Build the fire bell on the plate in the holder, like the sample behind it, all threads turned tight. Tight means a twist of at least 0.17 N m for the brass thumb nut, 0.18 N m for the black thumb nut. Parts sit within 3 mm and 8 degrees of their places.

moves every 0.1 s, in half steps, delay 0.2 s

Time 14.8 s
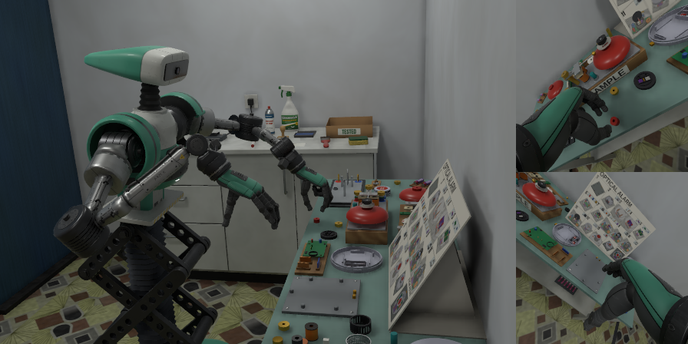C516 R489616543500600499599500486096t515488623i521606624m504606625r487607622l472604602e394611533 L540654658499600500403499522026t515474624i524433626m506433625r490460566l479461560e488599745

L500524500
L499512502
hold
hold
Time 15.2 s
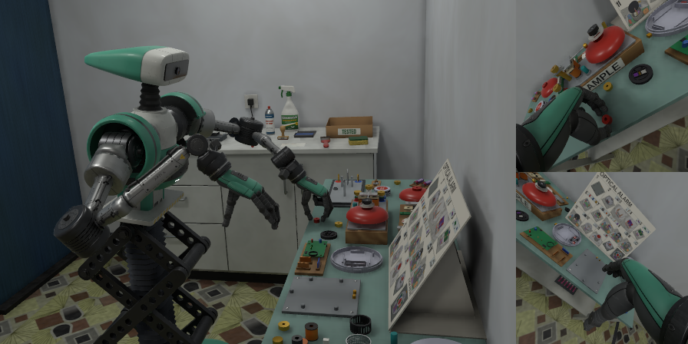C516 R489616543500600499599500486096t515488623i521606624m504606625r487607622l472604602e394611533 L540661657499600500403499523026t515474624i524433626m506433625r490460566l479461560e487603744

Lt500498501i500504500m500502501
Lt500496501i500506500m500504501
Lt500495500i500506500m500505500
Lt500494500i500506500m500506500
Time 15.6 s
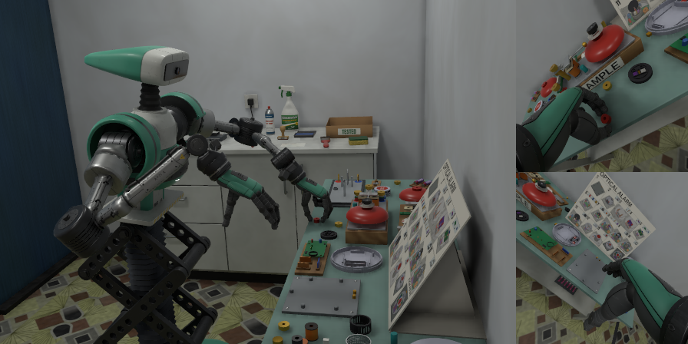C516 R489616543500600499599500486096t515488623i521606624m504606625r487607622l472604602e394611533 L540661657499600500403499523024t515473625i524434626m506434626r490460566l479461560e487603744

Lt500493500i500506500m500506500
Li500507500m500505500
Lt500499499i500501499m500506499
Lt500494498i499504498m500502499
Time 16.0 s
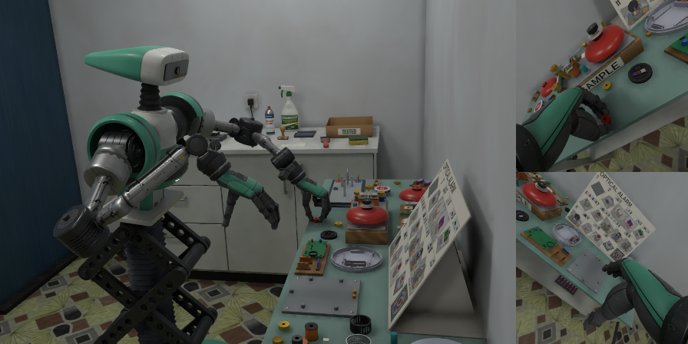C516 R489616543500600499599500486096t515488623i521606624m504606625r487607622l472604602e394611533 L540661657499600500403499523014t515469625i524440626m506441626r490460566l479461560e487603744

Lt501488497i498506498m500503498l500500499
Lt501482496i498509498m500504498r500500497l500500497
Lt502480494i498510497m499506497
Lm499507497r500500497
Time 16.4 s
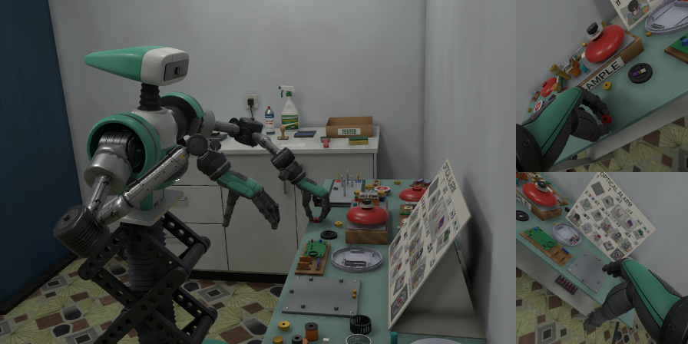C516 R489616543500600499599500486096t515488623i521606624m504606625r487607622l472604602e394611533 L540661657499600500403499523012t515469625i524441626m507443625r490460566l479461559e487603744

Lr500500497l501499497
Lt503483494
Lr500500497
Lr500499497l500500498
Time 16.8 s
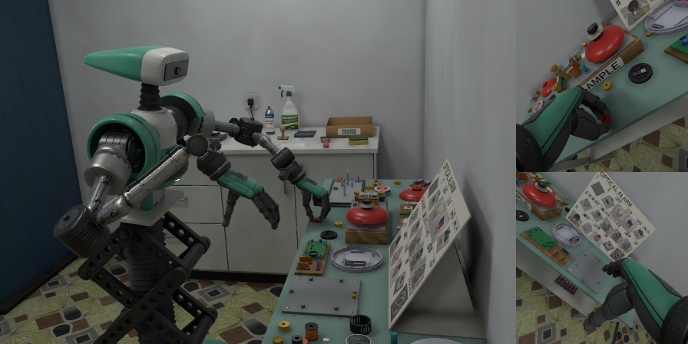C516 R489616543500600499599500486096t515488623i521606624m504606625r487607622l472604602e394611533 L540661658499600500403499523011t514468625i524441626m506443625r490460561l479460555e487603744

hold
Lr500499498l500499498
hold
Lt502487497i498508498m500505498r500499499
Lt501495499i499503499m500502499r500500501l500501500
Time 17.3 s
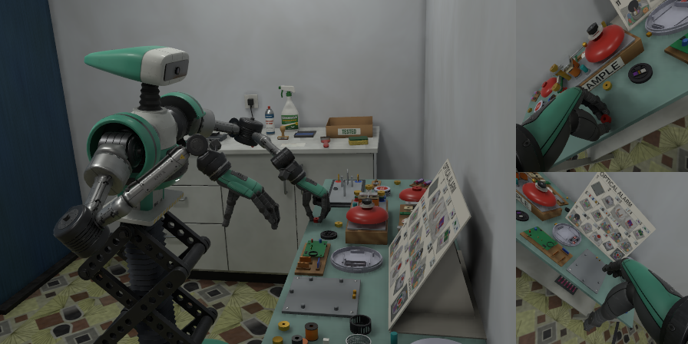C516 R489616543500600499599500486096t515488623i521606624m504606625r487607622l472604602e394611533 L540661658499600500403499523011t515468625i524441626m506443625r490459558l479459552e487603744

Lt500501500i500499500m500499500l500501501
Li500498500m500498500
Lt500501500i500498500m500498500
Lt500502500i500497500m500497500
